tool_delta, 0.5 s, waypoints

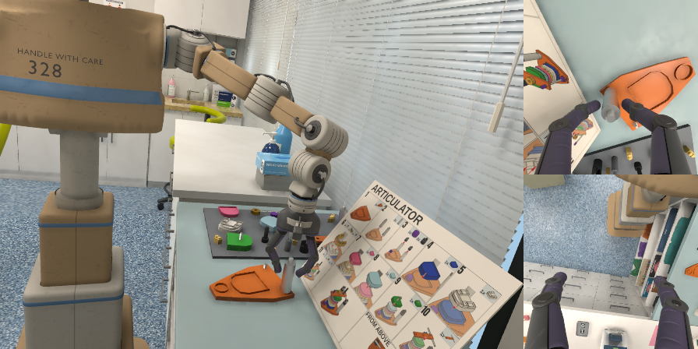R -553 85 677, 0 100 0, 94 0 33, 126, tips 0 -74 146, 0 74 147. L 129 439 729, 0 100 -1, -99 0 10, 31, tips 0 24 146, 0 -23 146. Base. Camera 509, 5 30 95, 99 -15 0

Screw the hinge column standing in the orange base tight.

R500500500500500500500 L500500500500500500488t500493499i500507500 B500500500
